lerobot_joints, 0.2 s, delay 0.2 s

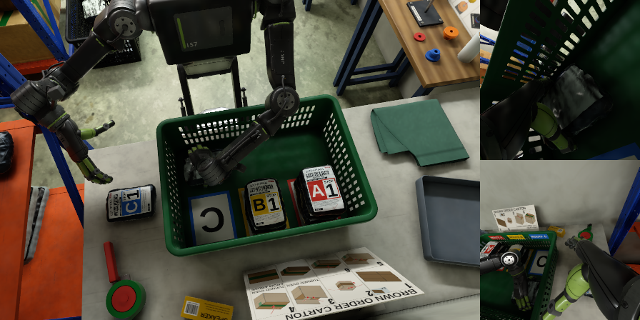R joints 15 56 20 118 88 -88 51, 414 -304 332, -2 72 -69, 98 -12 -16, 96, tips 15 -32 111, 21 125 111, 4 126 112, -12 126 109, -30 121 88. L joints 64 -2 -87 58 103 -87 -128, 385 -91 42, 3 -26 -97, 100 1 3, 96, tips 15 16 120, 21 -118 115, 4 -116 120, -12 -114 117, -28 -111 98. Torso joints 457. Base. Camera 835 -33 1087, -40 7 -91, 19 98 -1
{"right_j1.pos": 14.7, "right_j2.pos": 56.1, "right_j3.pos": 19.8, "right_j4.pos": 117.7, "right_j5.pos": 87.7, "right_j6.pos": -87.8, "right_j7.pos": 51.1, "right_grip.pos": 100, "right_thumb_x.pos": 14.7, "right_thumb_y.pos": -32.0, "right_thumb_z.pos": 111.2, "right_index_x.pos": 21.1, "right_index_y.pos": 124.6, "right_index_z.pos": 110.9, "right_middle_x.pos": 3.8, "right_middle_y.pos": 125.6, "right_middle_z.pos": 112.4, "right_ring_x.pos": -12.3, "right_ring_y.pos": 125.7, "right_ring_z.pos": 108.8, "right_little_x.pos": -29.7, "right_little_y.pos": 121.2, "right_little_z.pos": 88.1, "left_j1.pos": 64.2, "left_j2.pos": -1.9, "left_j3.pos": -86.6, "left_j4.pos": 57.5, "left_j5.pos": 103.2, "left_j6.pos": -87.5, "left_j7.pos": -128.4, "left_grip.pos": 100, "left_thumb_x.pos": 15.3, "left_thumb_y.pos": 16.3, "left_thumb_z.pos": 119.6, "left_index_x.pos": 21.1, "left_index_y.pos": -117.8, "left_index_z.pos": 115.3, "left_middle_x.pos": 3.8, "left_middle_y.pos": -115.8, "left_middle_z.pos": 119.7, "left_ring_x.pos": -12.4, "left_ring_y.pos": -114.3, "left_ring_z.pos": 117.3, "left_little_x.pos": -28.2, "left_little_y.pos": -110.8, "left_little_z.pos": 97.8, "t1.pos": 456.7, "forward.pos": 0.0, "left.pos": 0.0, "turn_left.pos": 0.0}

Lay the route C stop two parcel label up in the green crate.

{"right_j1.pos": 19.2, "right_j2.pos": 53.0, "right_j3.pos": 14.9, "right_j4.pos": 113.4, "right_j5.pos": 91.3, "right_j6.pos": -86.0, "right_j7.pos": 53.7, "right_grip.pos": 100, "right_thumb_x.pos": 14.8, "right_thumb_y.pos": -36.7, "right_thumb_z.pos": 106.4, "right_index_x.pos": 21.1, "right_index_y.pos": 129.4, "right_index_z.pos": 107.0, "right_middle_x.pos": 3.8, "right_middle_y.pos": 130.4, "right_middle_z.pos": 108.5, "right_ring_x.pos": -12.3, "right_ring_y.pos": 130.4, "right_ring_z.pos": 104.0, "right_little_x.pos": -30.7, "right_little_y.pos": 125.0, "right_little_z.pos": 83.3, "left_j1.pos": 68.1, "left_j2.pos": 1.7, "left_j3.pos": -83.6, "left_j4.pos": 64.0, "left_j5.pos": 107.4, "left_j6.pos": -89.1, "left_j7.pos": -125.4, "left_grip.pos": 100, "left_thumb_x.pos": 14.3, "left_thumb_y.pos": -12.6, "left_thumb_z.pos": 124.5, "left_index_x.pos": 20.9, "left_index_y.pos": -106.2, "left_index_z.pos": 119.9, "left_middle_x.pos": 3.9, "left_middle_y.pos": -104.7, "left_middle_z.pos": 122.3, "left_ring_x.pos": -12.6, "left_ring_y.pos": -109.0, "left_ring_z.pos": 119.0, "left_little_x.pos": -28.3, "left_little_y.pos": -111.0, "left_little_z.pos": 97.9, "t1.pos": 456.4, "forward.pos": 0.0, "left.pos": 0.0, "turn_left.pos": 0.0}
